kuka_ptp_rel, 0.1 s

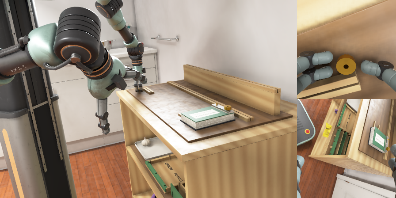R joints -16 9 119 55 -102 -57, 298 -100 210, -11 71 -70, 35 69 64, 126, tips 0 -75 146, 12 74 147, -12 74 147. L joints -38 51 32 113 -42 -155, -26 709 9, 0 0 -100, -30 95 0, 37, tips 0 28 129, 12 -26 130, -12 -26 130. Torso joints 899. Base. Camera 594 -640 390, -38 88 -28, 93 36 -10

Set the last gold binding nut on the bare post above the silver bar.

L: GRIP(25.8)
L: SET_thumb({thumb_x 0.0, thumb_y -7.0, thumb_z 0.0})
L: SET_index({index_x 0.0, index_y 6.0, index_z 0.1})
L: SET_middle({middle_x 0.0, middle_y 6.0, middle_z 0.1})
